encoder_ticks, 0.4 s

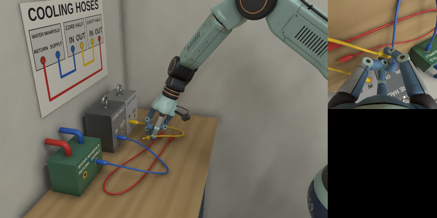R joints 34 45 89 47 38 -102, 535 -265 65, 37 22 -90, 77 47 43, 18, tips 0 23 116, 14 3 151, -12 4 149. Torso joints 280. Base. Camera 401 604 565, 10 -90 -41, -99 -11 0
2439,2556,3061,2582,2481,887,18,0,23,116,14,3,151,-12,4,149,280,0,0,2048

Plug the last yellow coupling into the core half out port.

2402,2566,3037,2560,2363,1170,3,0,23,115,0,1,145,1,3,144,280,0,0,2048
